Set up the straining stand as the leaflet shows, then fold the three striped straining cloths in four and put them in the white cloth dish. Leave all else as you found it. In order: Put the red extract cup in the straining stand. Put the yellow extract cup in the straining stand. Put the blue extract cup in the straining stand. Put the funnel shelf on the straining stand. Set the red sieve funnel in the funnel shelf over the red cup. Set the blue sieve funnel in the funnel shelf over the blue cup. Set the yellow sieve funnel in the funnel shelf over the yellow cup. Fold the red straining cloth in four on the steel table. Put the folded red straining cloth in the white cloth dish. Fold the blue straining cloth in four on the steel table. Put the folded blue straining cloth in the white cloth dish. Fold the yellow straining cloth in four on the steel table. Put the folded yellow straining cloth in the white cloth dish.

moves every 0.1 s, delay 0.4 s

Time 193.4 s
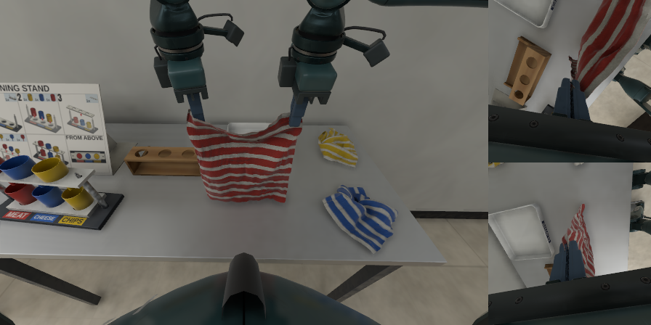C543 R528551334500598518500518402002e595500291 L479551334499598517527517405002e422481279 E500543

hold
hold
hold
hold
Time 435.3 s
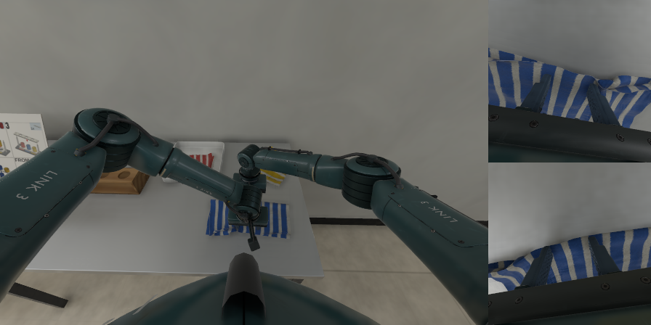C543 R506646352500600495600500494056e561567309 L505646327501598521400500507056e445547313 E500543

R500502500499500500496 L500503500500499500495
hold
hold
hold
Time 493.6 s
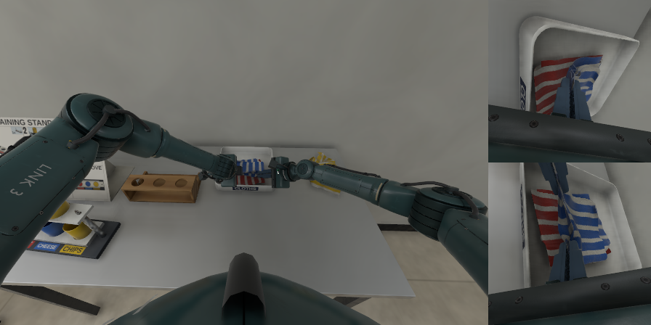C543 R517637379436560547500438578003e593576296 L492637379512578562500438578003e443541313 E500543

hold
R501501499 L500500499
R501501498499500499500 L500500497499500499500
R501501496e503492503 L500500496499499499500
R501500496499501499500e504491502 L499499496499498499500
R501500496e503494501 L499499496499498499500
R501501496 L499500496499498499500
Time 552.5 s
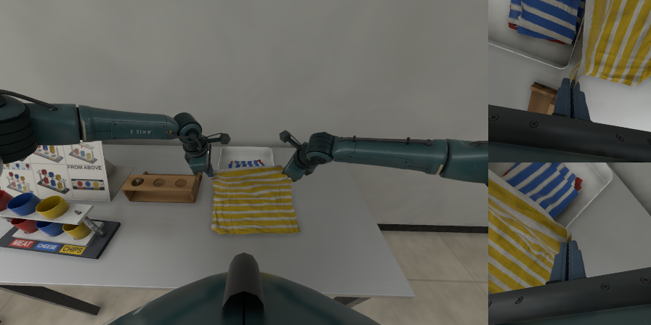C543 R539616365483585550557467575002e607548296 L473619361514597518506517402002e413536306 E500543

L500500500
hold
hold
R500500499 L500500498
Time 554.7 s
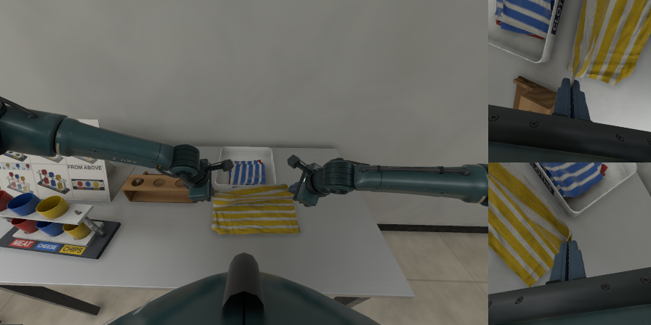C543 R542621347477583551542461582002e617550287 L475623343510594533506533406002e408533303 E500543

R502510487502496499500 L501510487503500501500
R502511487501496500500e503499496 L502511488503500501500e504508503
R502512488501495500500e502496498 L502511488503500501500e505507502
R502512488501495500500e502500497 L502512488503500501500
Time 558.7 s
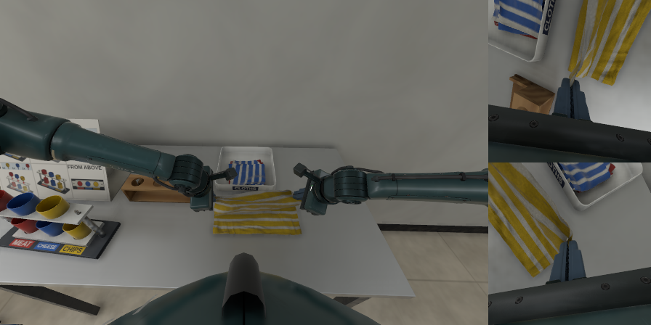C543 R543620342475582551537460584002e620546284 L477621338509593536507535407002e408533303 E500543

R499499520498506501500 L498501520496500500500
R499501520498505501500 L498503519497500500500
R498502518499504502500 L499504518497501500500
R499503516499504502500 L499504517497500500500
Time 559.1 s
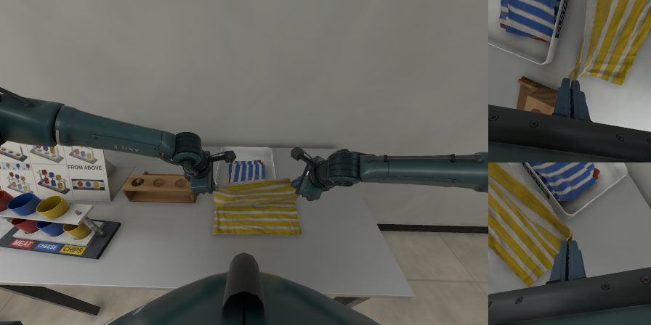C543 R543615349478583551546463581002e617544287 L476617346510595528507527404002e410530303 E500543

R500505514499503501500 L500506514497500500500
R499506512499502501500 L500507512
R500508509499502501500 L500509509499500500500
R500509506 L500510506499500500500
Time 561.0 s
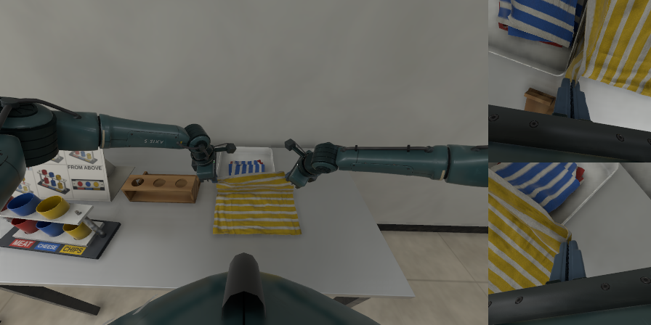C543 R542623364480584550557469576002e609548295 L476627361510598519506519402002e418540308 E500543

R502500490501498500500 L501498491502501500500e498492499
R502500488501497499500 L502498489502501500500
R502499487501497499500 L502497487503500500500
R502498486502496499500 L502497487504500500500
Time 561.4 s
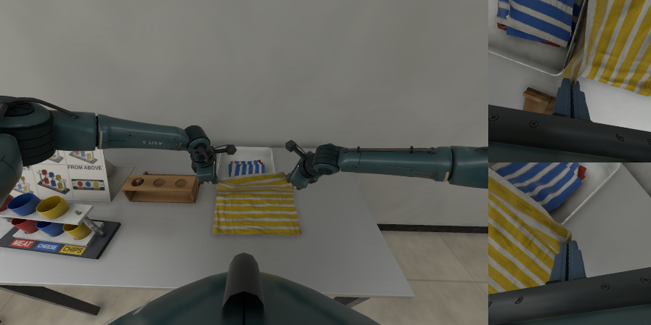C543 R542623362479584550556469577002e610548295 L476627359510597520506520402002e417539308 E500543

R502499485502496499500 L502497487504500500500
R503500485501496499500 L502497486503500500500
R502501486501496499500 L501498486503500500500
R502502486502496499500 L501500486504500501500
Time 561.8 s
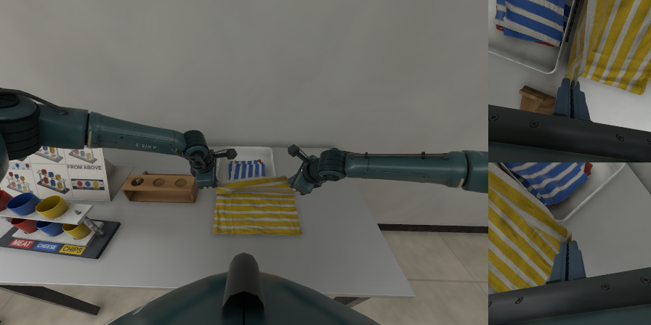C543 R543623357478584550552466579002e613548292 L477625354510596525505525403002e415535307 E500543

R502504486501496499500 L502503486503500501500
R502506487501496499500 L502505487503500501500
R501508487501496499500 L502507488503500501500
R501508487501496500500 L502508488503500501500
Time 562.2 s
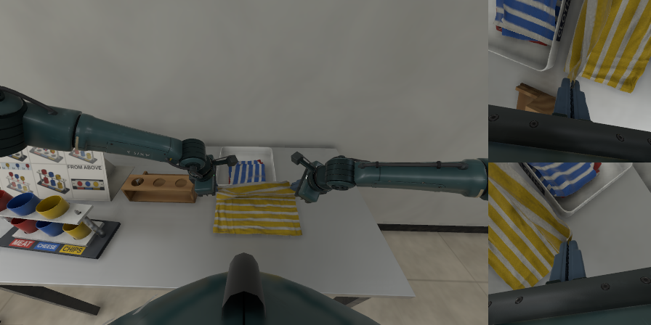C543 R544623350476583551546463581002e616548288 L477624348510595531505530405002e413533305 E500543

R502509488501496500500 L502509488504500501500
R502509489501496500500 L502509489504500501500
R502510489501496499500 L501509489503500501500
R501511489501496499500 L501510490503500501500
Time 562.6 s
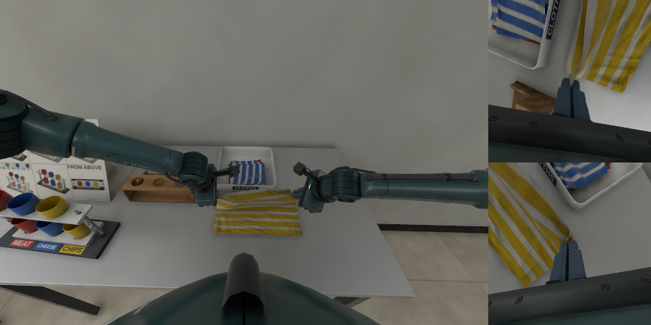C543 R545626345474582551540461583002e619549285 L478626342509593535505535406002e413534305 E500543

R501510489502496500500 L501511490503500501500
R501510489502496500500 L501510490503500501500
R501510490501496499500 L501510489503500500500
R501510490501496499500 L501510489502500500500e503508501
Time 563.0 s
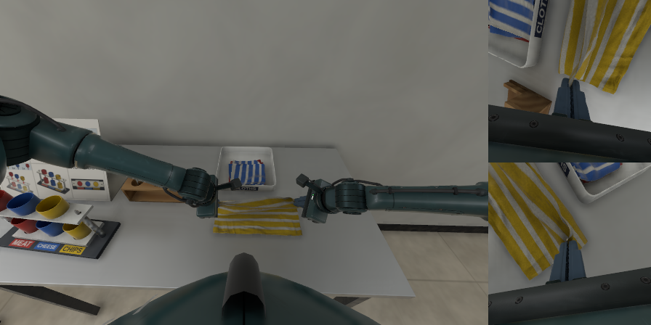C543 R546630339471581550535460585002e621551282 L479630337507591540504540408002e413537306 E500543

R501509489501496500500 L501509489502500501500
R501509488501496500500 L501509489502500501500
R501508490502496500500 L501509490
R500507491501497499500 L500507491501500500500
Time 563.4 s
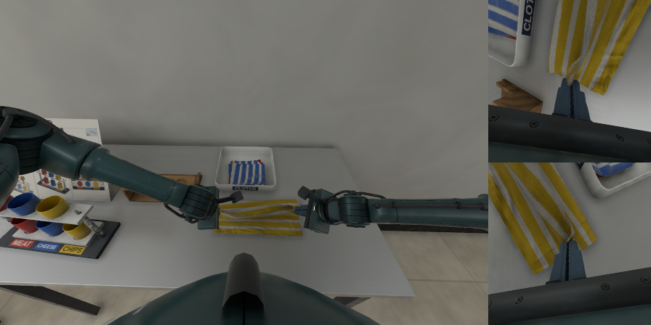C543 R546635335469580551529457586002e622554279 L479635333507589544504544410002e414542306 E500543

R500506492501497499500 L500506492502500500500
R500506492501497500500 L500505493
R500505494501498500500 L501505494501500501500
R500503496 L500504496
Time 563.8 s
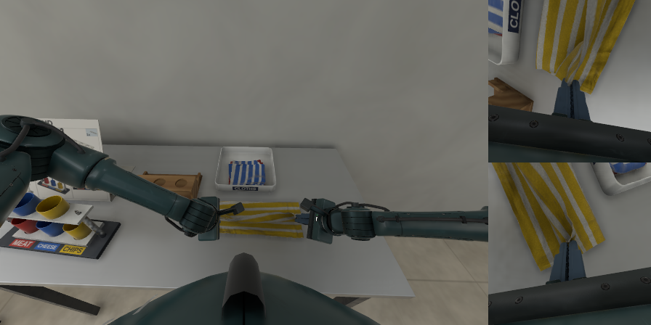C543 R546639330466579551524455586002e624556276 L480639328506589546504546411002e416546307 E500543

R500502497500499500500 L500503497
R500502497500499500500 L500502498
L500501499
hold
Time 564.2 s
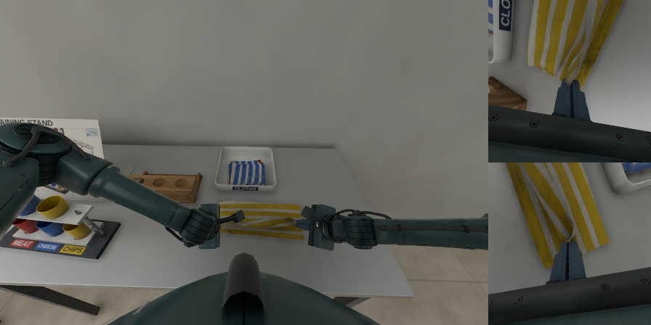C543 R546641327465579550521454586002e624557275 L480641325505588548504548412002e416550307 E500543

hold
hold
hold
hold
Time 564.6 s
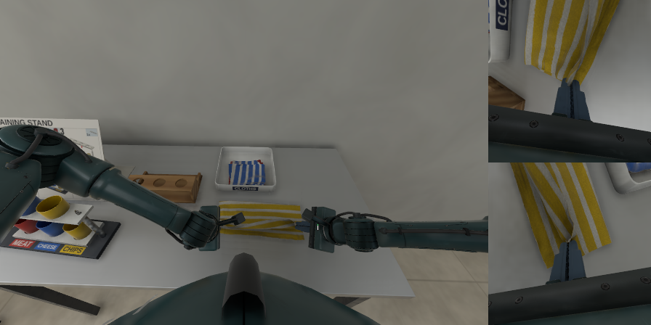C543 R546642326464579550520454587002e625558274 L480642324505588548503548412002e417551307 E500543

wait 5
R501500499501499500500 L500500499
R501500497 L500500498
R500501495501499499500 L499500497501501501500
R500501494 L499501496
R500501493501499499500 L499501496500501501500
R499500493501499499500 L500501496500502501500
R500501493502499499500 L500501497
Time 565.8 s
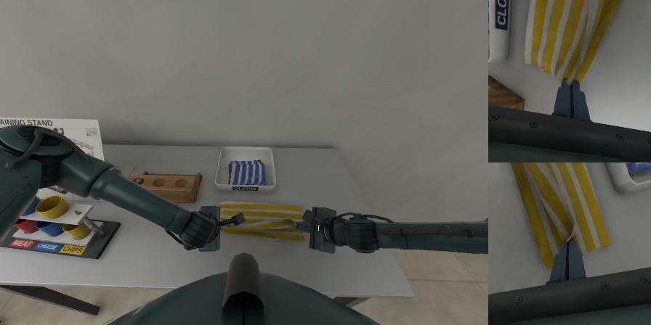C543 R547642326464578551519453586002e625558274 L480642324505588548504548412002e417551307 E500543

R500502492 L500501497500501501500
R500501492501499500500 L499501497500501501500
R500501493501499500500 L499501497500502500500
R499502494 L500501497
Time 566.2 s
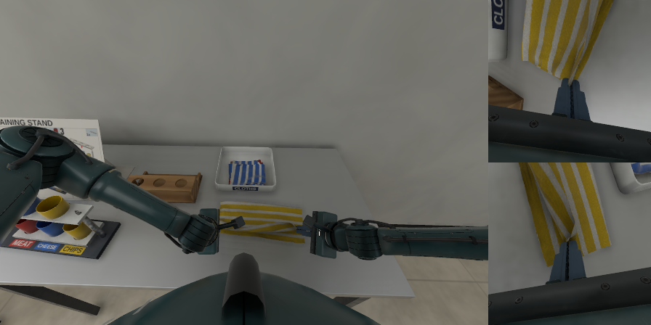C543 R546642323464578551518452586002e626559272 L480642322505587548501548412002e417551307 E500543

R499501496501500499500 L500501498500501501500
R500501497 L500501499
R500501497
hold
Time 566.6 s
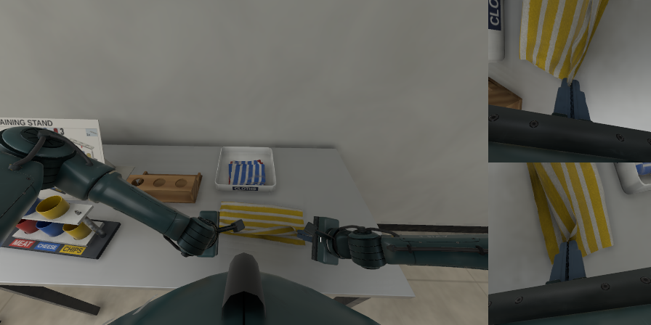C543 R546643319464577552516450585002e626560270 L480643321505588548499548412002e417551307 E500543

hold
hold
hold
hold
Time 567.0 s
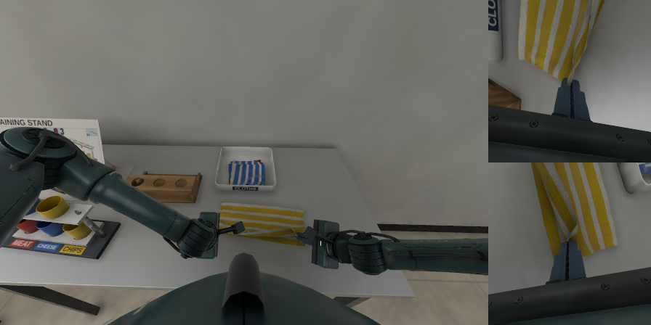C543 R546643318465577553516449585002e626561270 L480643320505588548498548412002e417552307 E500543

L500500499501500500514
hold
L500500500
hold
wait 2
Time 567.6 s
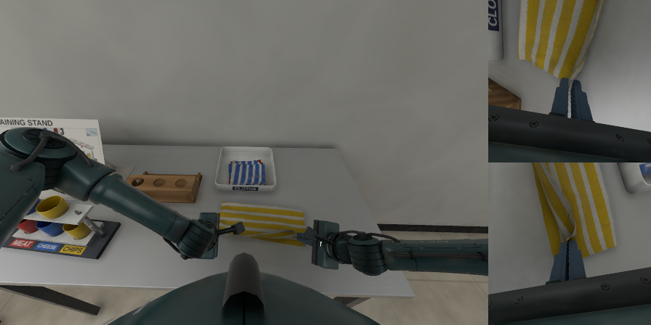C543 R546643318465577553516449585002e627561269 L480643320505587549498549413011e417552307 E500543

hold
hold
L499498498e500496501
L498495495500500500503
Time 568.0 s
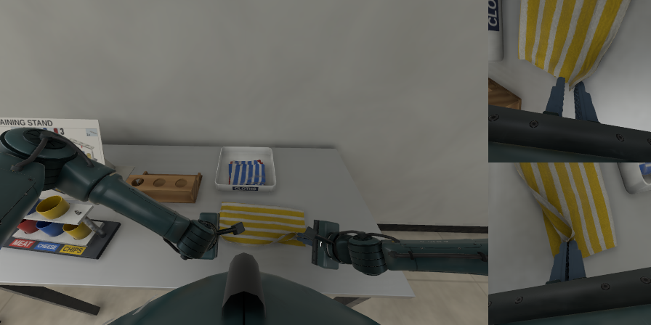C543 R546643318465577553516449585002e627561269 L480643320505587549498549413016e417552307 E500543

L497492492
L496490491499501501500
L497488491498503503500
L499486493496506505508
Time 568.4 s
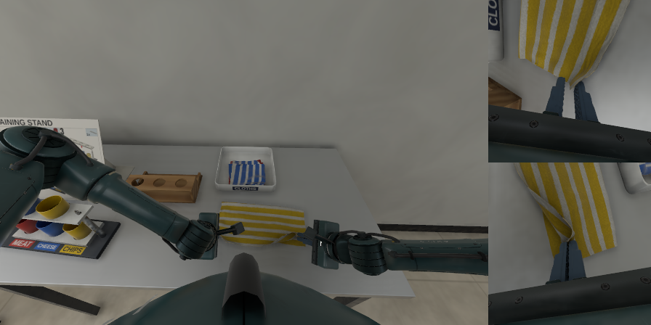C543 R546643318465577553516449585002e627561269 L479642320505587549498549413017e417551307 E500543

L502485495495509507500e502484502
L504484496494511509505e504487502
L507487499495513508500
L510491502495514507504
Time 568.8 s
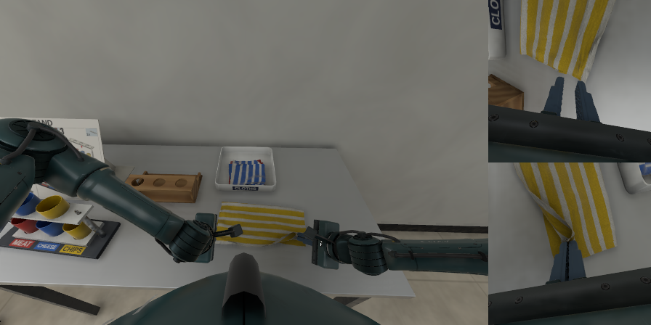C543 R546643318465577553516449585002e627561269 L478638316504588547493547412023e416548307 E500543

L511494505496515506500
L511497506497514505500
L507499504498509503500
hold
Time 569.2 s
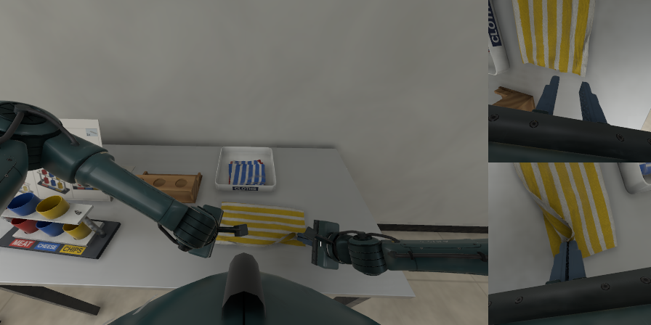C543 R546643318465577553516449585002e627561270 L480632315501592539472538412036e418541308 E500543

hold
L500500500
hold
R500500500500499500513
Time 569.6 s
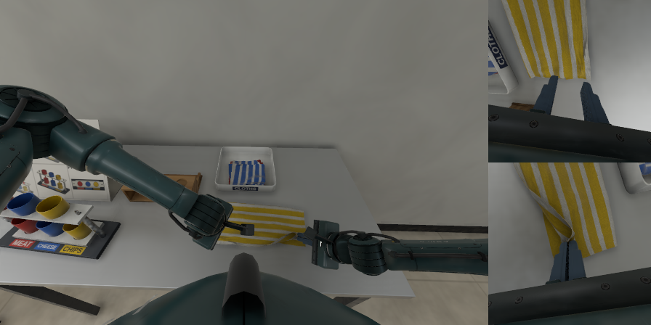C543 R546643318465577553516449585002e626561269 L484630317501594535456532416036e422536309 E500543

hold
hold
hold
hold
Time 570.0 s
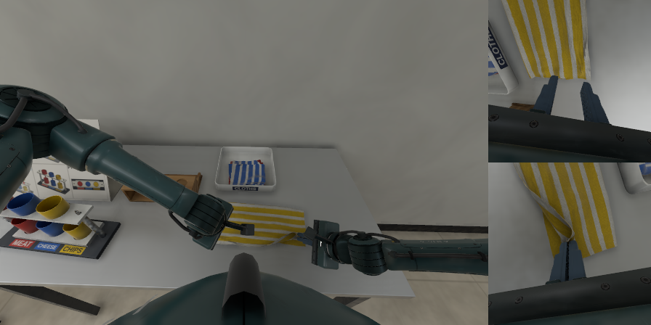C543 R546643318465577553516449585002e626561269 L484630317501594535456532416036e422536309 E500543

hold
R501500498
R502499495
R502498492
R503498490500501500503
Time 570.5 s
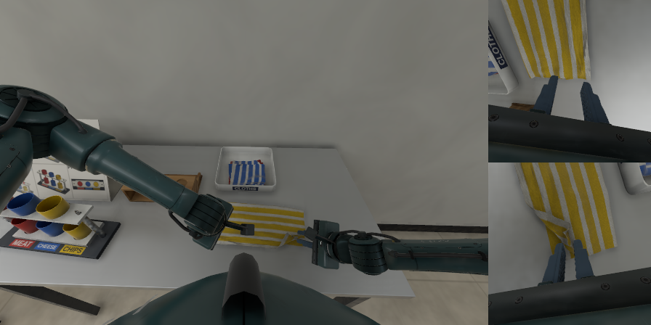C543 R546643318464577553515449585015e627561269 L484630317501594535456532416036e422536309 E500543

R505496487
R506493486
R507490486
R507487487499500500506
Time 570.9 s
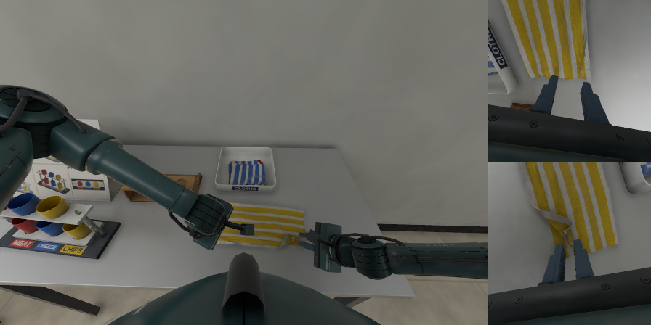C543 R547642315464577553515449585016e627560268 L484630317501594535456532416036e422536309 E500543

R505486492495504500500
R503487498491508499500
R501488500490508499500
R500489501491507499504
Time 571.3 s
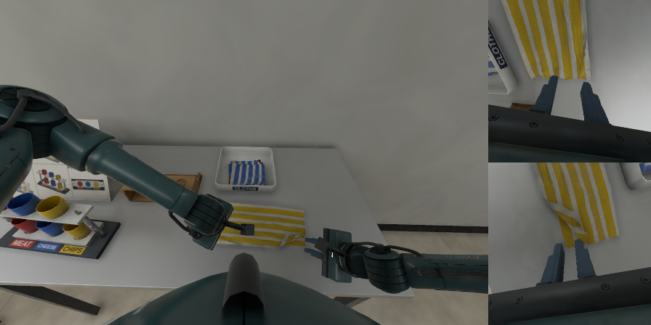C543 R550639309465577553516449585022e630558262 L484630317501594535456532416036e422536309 E500543

R501491501492507499500
R501492501492506500500
R500493500494505500500
R500494500495504499500
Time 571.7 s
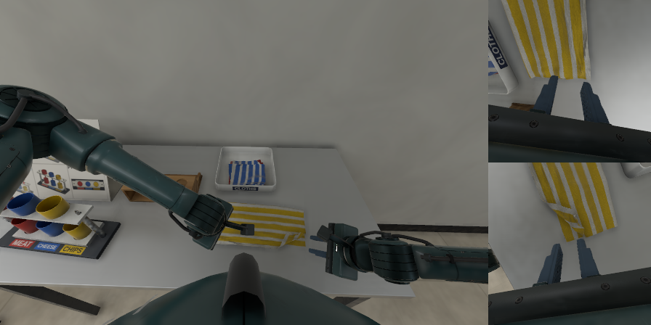C543 R551633308471584546525460588028e632554262 L484630317501594535456532416036e423536309 E500543

R500495501496503500500
R500497501498502500503
hold
hold
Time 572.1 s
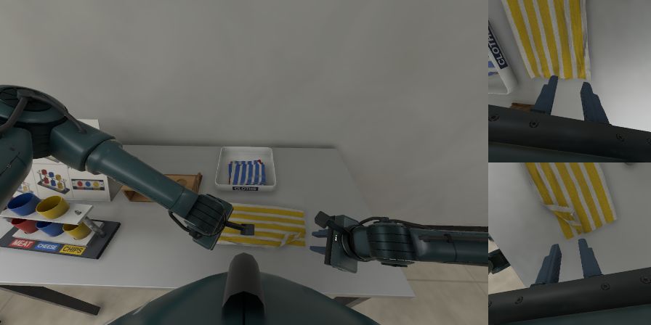C543 R551630308475588539532469590028e631552264 L484630317501594535456532416036e422536309 E500543

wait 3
R500500500499502500500
R500500501498505501497
R499500503497507501500
R499500503496509501500
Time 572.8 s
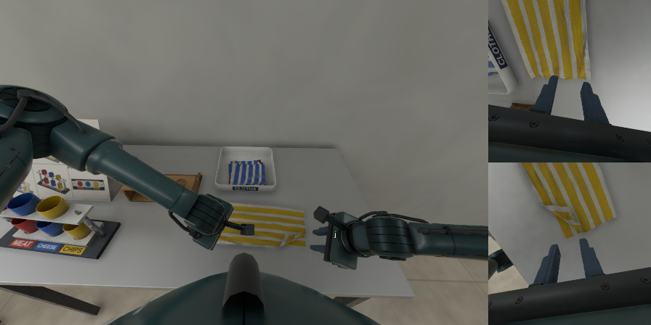C543 R551628308476590537534472590031e631551265 L484630317501594535456532416036e422536309 E500543

R499500504495512502500
R499500504494514503500
R499500505494516502500
R498500505494516502496
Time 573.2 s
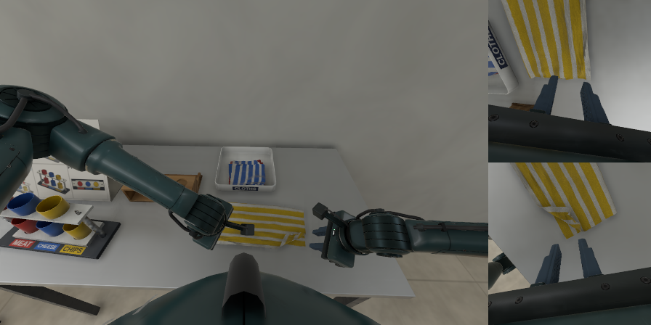C543 R551628309478591536542475587028e630551267 L484630317501594535456532416036e422536309 E500543

R498500504493516503500
R498500504493516503495
R498500504494516502500
R498500504494516502500
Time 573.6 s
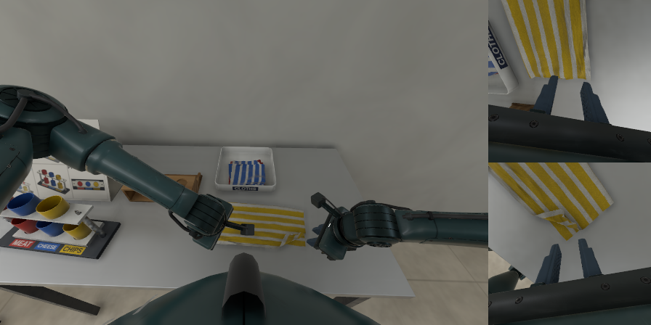C543 R551628311483593532561485577028e628552270 L484630317501594535456532416036e422536309 E500543

R498500505493516503500e495498509
R498500504493516503497
R498501505494516502500
R497501505495516501500
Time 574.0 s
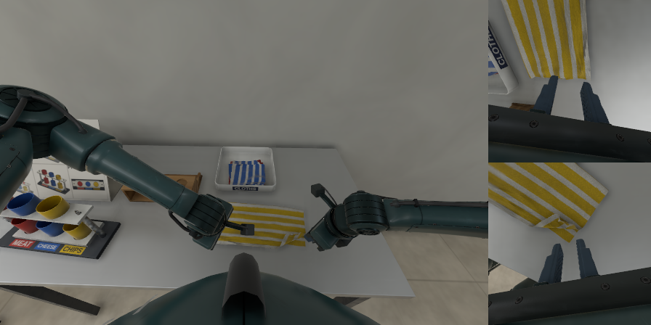C543 R550628312486595527579494561022e626553274 L484630317501594535456532416036e422536309 E500543

R497502505496516501500
R497502505496517501496
R497502505495517500500
R497502506496517500500
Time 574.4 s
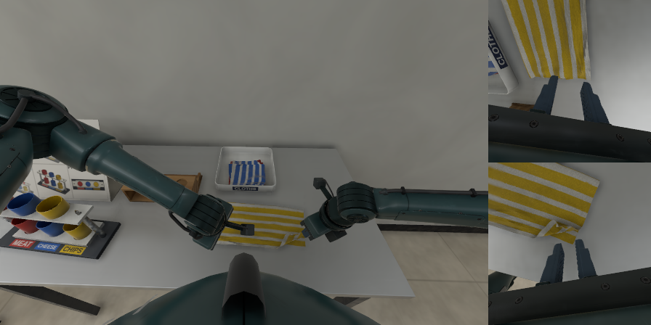C543 R549629315488597520592503540019e623553278 L484630317501594535456532416036e423537309 E500543

R497503505496517500500
R497503505496517501497
R496502505496517501500
R496502505496517500500
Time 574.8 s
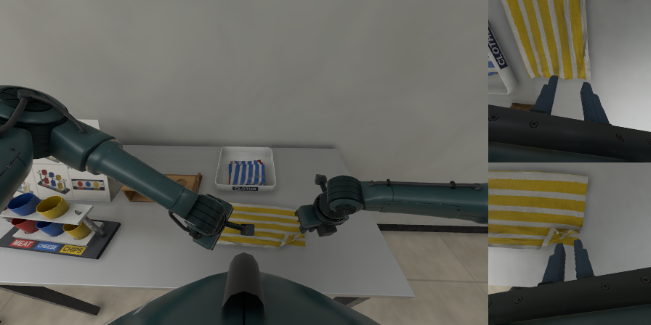C543 R547629317492598516599505514015e620555282 L484630317501594535456532416036e422537309 E500543

R497502505496516500500
R497502505496516501497
R497502505495517501500
R496503505496517500500
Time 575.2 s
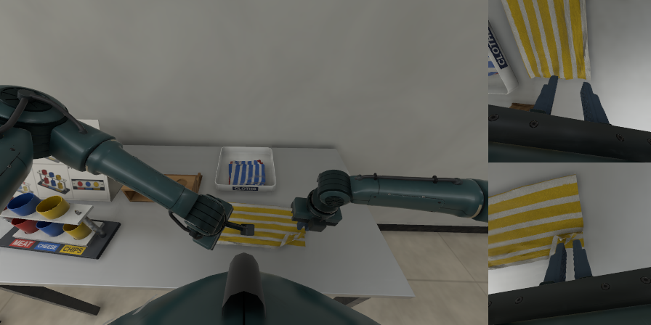C543 R546631319495599512599506487012e617557285 L484630317501594535456532416036e422537309 E500543

R496504505497517500500e492500508
R497504505497517499500e493501507
R497504505497517498500
R498505504497517498503
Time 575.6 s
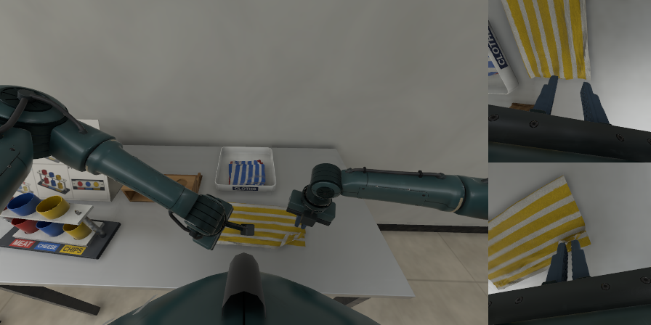C543 R544632321496600506592506462008e614559288 L484630317501594535456532416036e422537309 E500543

R498505505498517498503
R497505505498517498497
R496505504497516499496
R497505504497515499500
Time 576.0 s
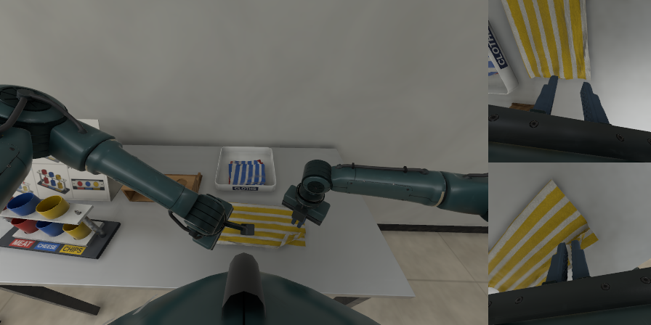C543 R543633323499600502579502438008e610560291 L484630317501594535456532416036e422536309 E500543

R498504504498514499497
R498503503499512499500
R498503502499510499500
R499503502498508499500
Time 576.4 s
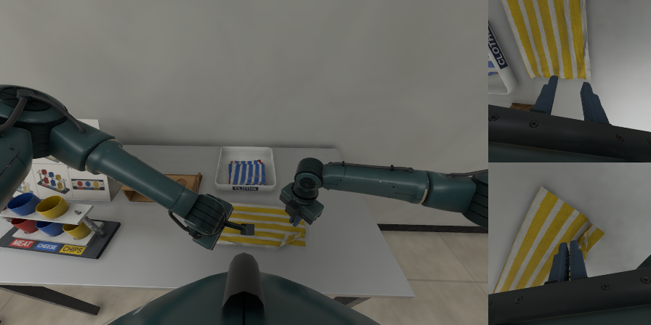C543 R542636325502600497561497421004e606563293 L484630317501594535456532416036e422536309 E500543

R499502502499506499500
R499501501500504500500
R500500500500502500500
hold
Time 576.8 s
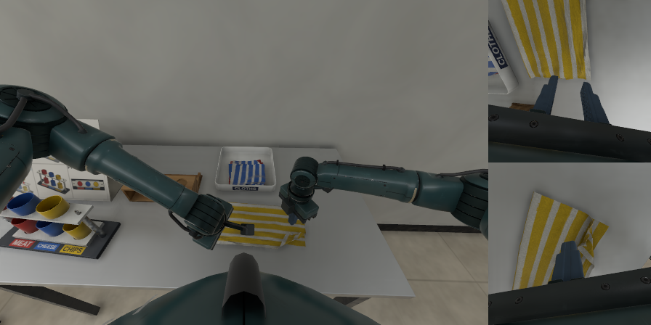C543 R541637327503600495545494411000e604565295 L484630317501594535456532416036e422536309 E500543

hold
R500502501
R500505500
R500508500
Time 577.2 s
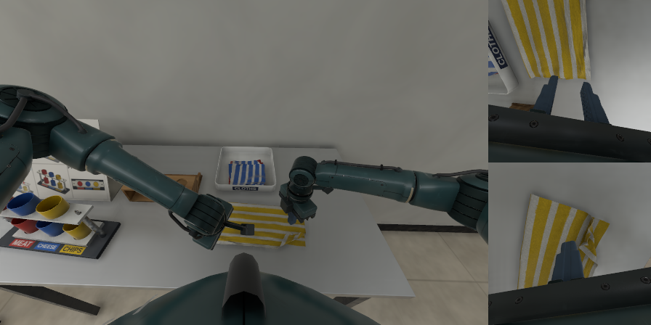C543 R541637327503600494541493409000e603565295 L484630317501594535456532416036e422536309 E500543

R500510500
R499511500
R500511500
R500510500
R500509500
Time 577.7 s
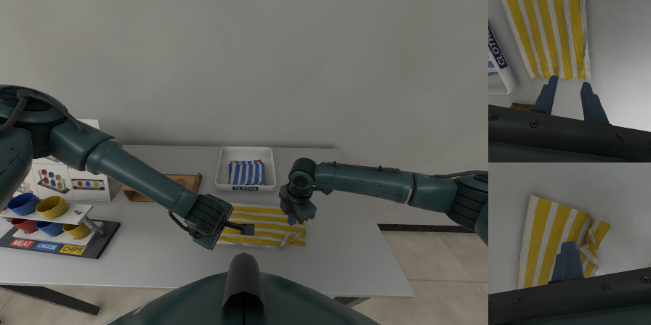C543 R541639327503600494541493409000e603566295 L484630317501594535456532416036e422536309 E500543

R500507500
R500504500
R500502500
hold
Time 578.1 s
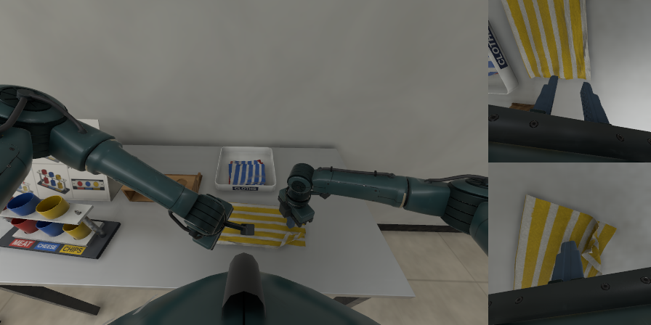C543 R540644327503600494541493409000e602568295 L484630317501594535456532416036e422536309 E500543

hold
R501500499500500500510
R501500497
R501500497
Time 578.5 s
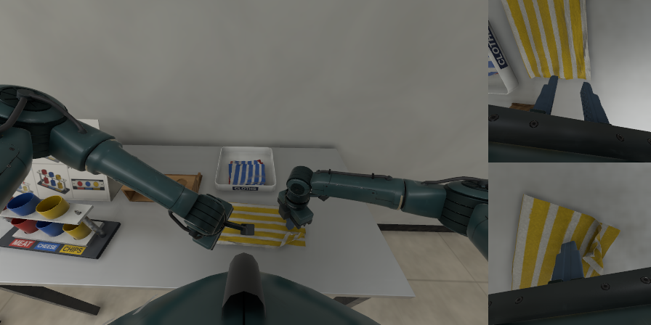C543 R540646327503600494541493409000e601569295 L484630317501594535456532416036e422536309 E500543

R501501498501500500506
R502501498
R502501497500500501505
R501500497
R501501497500500500505
